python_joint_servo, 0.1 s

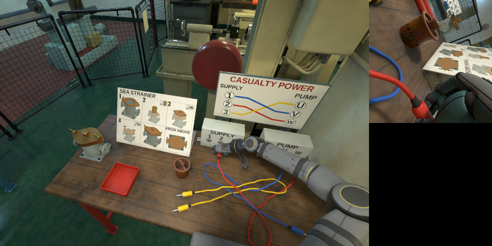R joints 47 80 70 95 -46 30 -76, 544 138 60, 34 9 -94, 1 99 10, 14, tips 12 23 104, 18 49 105, 3 50 105. Torso joints 578. Base. Camera 20 178 754, 70 17 -70, 24 -97 0
arm.servo_j([0.821, 1.394, 1.219, 1.658, -0.796, 0.522, -1.319])
arm.gripper.move(0.014)
arm.move_thumb(0.012, 0.023, 0.104)
arm.move_index(0.018, 0.049, 0.105)
arm.move_middle(0.003, 0.050, 0.105)
torso.move(0.578)
base.move(0.000, 0.000, 0.000)

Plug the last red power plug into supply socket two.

arm.servo_j([0.814, 1.401, 1.218, 1.645, -0.796, 0.522, -1.324])
arm.gripper.move(0.001)
arm.move_thumb(0.015, 0.042, 0.098)
arm.move_index(0.017, 0.038, 0.100)
arm.move_middle(0.004, 0.043, 0.102)
